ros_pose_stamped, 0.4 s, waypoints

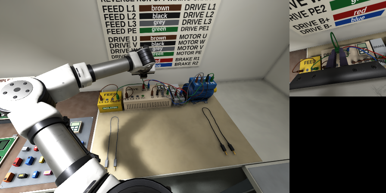R 849 -51 215, 69 1 -73, 2 -100 1, 11. Base. Head -6 43. Camera 252 -8 608, 72 -7 -69, -10 -100 0
pose: {position: {x: 0.8494, y: -0.0512, z: 0.2147}, orientation: {x: 0.929, y: 0.012, z: 0.369, w: 0.001}}
gripper: {position: 0.0113}
base: {forward: 0.0000, left: 0.0000, turn_left: 0.000}
head: {pan: -0.099, tilt: 0.759}

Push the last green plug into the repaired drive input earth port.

pose: {position: {x: 0.8100, y: -0.0523, z: 0.1565}, orientation: {x: 0.923, y: 0.012, z: 0.385, w: 0.003}}
gripper: {position: 0.0003}
